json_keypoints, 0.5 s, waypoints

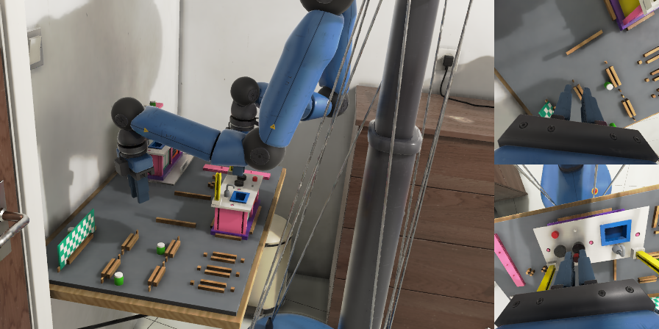R 270 -32 906, 1 0 -100, 0 100 0, 13. L 480 170 893, -6 -15 -99, -75 65 -5, 22. Base. Camera 36 1354 1536, 14 -91 -40, -98 -18 7
{"right": {"points": [268.6, -31.3, 1025.6, 270.0, -48.0, 905.6, 269.9, -15.2, 905.5]}, "left": {"points": [487.1, 187.9, 1011.1, 463.9, 183.1, 891.6, 495.2, 155.9, 893.8]}, "base": [0.0, 0.0, 0.000]}

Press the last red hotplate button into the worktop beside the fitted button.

{"right": {"points": [231.1, -26.8, 1009.4, 231.4, -36.9, 889.4, 231.4, -16.9, 889.4]}, "left": {"points": [547.2, 226.8, 1008.9, 523.0, 207.3, 891.1, 562.2, 193.6, 892.7]}, "base": [-0.1, 0.0, 0.000]}
